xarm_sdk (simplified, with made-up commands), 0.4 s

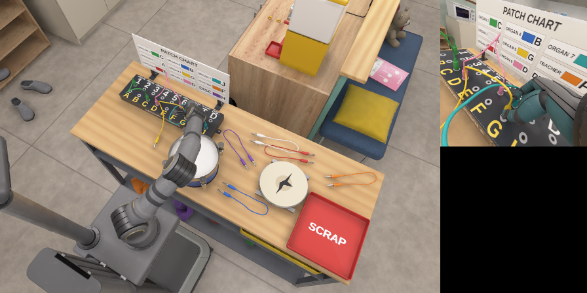R 597 134 98, -12 43 -89, 96 27 0, 9, tips 13 24 105, 13 54 106, 5 37 62. Base. Camera 9 -381 1259, 39 22 -89, 49 -87 0
arm.set_servo_cartesian([596.9, 133.7, 98.1, -179.9, -26.6, 105.4])
arm.set_gripper_position(91)
arm.move_thumb(13.0, 24.4, 104.5)
arm.move_index(13.0, 54.4, 105.5)
arm.move_middle(5.0, 36.9, 61.9)
base.move(0.0, 0.0, 0.0)

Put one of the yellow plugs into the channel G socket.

arm.set_servo_cartesian([596.9, 134.3, 98.9, -179.9, -9.2, 105.4])
arm.set_gripper_position(23)
arm.move_thumb(12.0, 29.4, 104.5)
arm.move_index(13.0, 48.4, 105.5)
arm.move_middle(4.8, 37.1, 61.4)
base.move(0.0, -0.1, 0.0)
